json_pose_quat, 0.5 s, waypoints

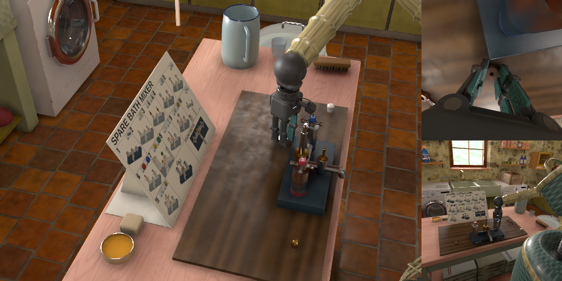R 673 -217 896, 0 0 -100, 64 76 0, 24. Base. Camera 796 1008 1925, 6 -75 -65, -100 -7 0
{"arm": {"position": [0.673, -0.217, 0.896], "rotation": [0.002, -0.343, -0.939, 0.000], "gripper": 0.024}, "base": [0.000, 0.000, 0.000]}

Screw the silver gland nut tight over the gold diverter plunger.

{"arm": {"position": [0.673, -0.217, 0.916], "rotation": [0.002, -0.341, -0.940, 0.000], "gripper": 0.000}, "base": [0.000, 0.000, 0.001]}
